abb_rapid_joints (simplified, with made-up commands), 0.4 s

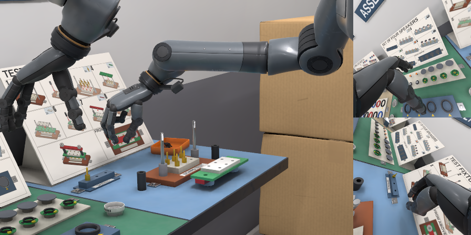R joints 9 40 -2 83 58 -50 -38, 605 -431 91, 18 -6 -98, 87 47 13, 11, tips 17 34 123, 25 62 124, 6 61 124, -13 40 66. L joints 83 35 -85 82 -126 63 -104, 606 -30 216, 0 0 -100, -100 1 0, 96, tips 17 13 122, 29 -106 123, 6 -107 125, -18 -107 121. Torso joints 776. Camera 181 862 419, 21 -96 -20, -98 -21 -3
T_ROB_R: MoveAbsJ [9.2,39.6,-2.3,82.6,57.7,-49.8,-37.5], v10, fine, tool0;
T_ROB_R: g_MoveTo 11.0;
T_ROB_R: Set_thumb [17.2,34.1,122.8];
T_ROB_R: Set_index [24.9,61.9,124.2];
T_ROB_R: Set_middle [5.6,61.3,124.5];
T_ROB_R: Set_ring [-13.1,40.3,66.4];
T_ROB_L: MoveAbsJ [82.9,35.0,-84.5,82.1,-126.1,63.2,-104.5], v10, fine, tool0;
T_ROB_L: g_MoveTo 96.0;
T_ROB_L: Set_thumb [16.9,12.6,122.0];
T_ROB_L: Set_index [29.1,-106.0,123.5];
T_ROB_L: Set_middle [5.6,-106.9,124.6];
T_ROB_L: Set_ring [-18.0,-107.0,121.0];
Set_torso [776.1];

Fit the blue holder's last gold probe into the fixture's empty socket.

T_ROB_R: MoveAbsJ [18.4,33.7,-9.7,77.9,52.8,-53.4,-28.9], v300, fine, tool0;
T_ROB_R: g_MoveTo 13.9;
T_ROB_R: Set_thumb [17.2,31.5,123.4];
T_ROB_R: Set_index [24.8,62.0,125.0];
T_ROB_R: Set_middle [5.6,61.4,124.6];
T_ROB_R: Set_ring [-13.1,40.4,66.9];
